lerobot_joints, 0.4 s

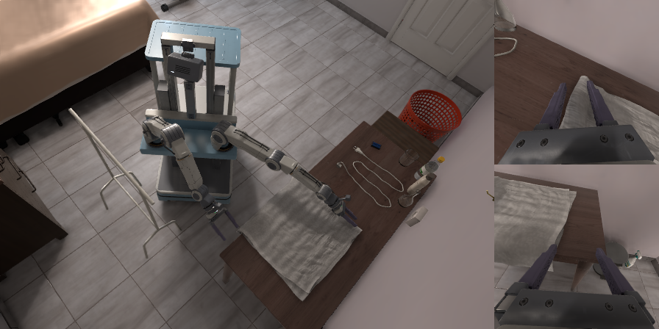R joints -36 42 94 147 18 23, 811 244 178, 60 63 -50, 74 -67 4, 79. L joints 58 79 25 -11 12 -147, 716 902 148, 44 78 -43, 89 -32 33, 40. Torso joints 515. Camera 1267 171 1619, -50 9 -86, -1 99 11
{"right_j1.pos": -35.6, "right_j2.pos": 41.6, "right_j3.pos": 93.9, "right_j4.pos": 147.3, "right_j5.pos": 17.9, "right_j6.pos": 22.9, "right_grip.pos": 98, "left_j1.pos": 58.1, "left_j2.pos": 78.7, "left_j3.pos": 25.0, "left_j4.pos": -10.9, "left_j5.pos": 12.4, "left_j6.pos": -146.6, "left_grip.pos": 51, "t1.pos": 514.9}

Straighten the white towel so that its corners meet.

{"right_j1.pos": -35.6, "right_j2.pos": 41.6, "right_j3.pos": 93.9, "right_j4.pos": 147.3, "right_j5.pos": 18.0, "right_j6.pos": 22.9, "right_grip.pos": 98, "left_j1.pos": 57.5, "left_j2.pos": 74.3, "left_j3.pos": 28.0, "left_j4.pos": -11.1, "left_j5.pos": 18.3, "left_j6.pos": -148.7, "left_grip.pos": 51, "t1.pos": 515.0}
